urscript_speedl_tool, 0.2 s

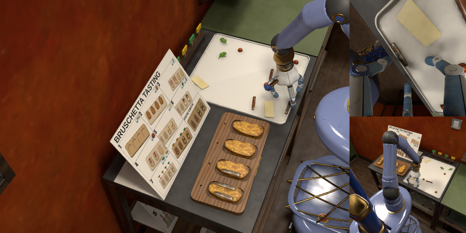R 341 1276 1080, 21 97 -10, -10 12 99, 80, tips 0 -47 147, 42 26 147, -40 23 147. Base. Camera 1309, -6 78 62, 100 7 0

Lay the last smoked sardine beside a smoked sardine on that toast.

speedl(in_tool([-0.013, -0.035, -0.056, -0.09, 0.09, -0.84]), a=5)
rq_move(91)
set_thumb([0.000, 0.000, 0.000])
set_index([-0.007, -0.009, 0.001])
set_middle([0.000, 0.000, 0.000])
set_base([0.000, 0.000, 0.00])
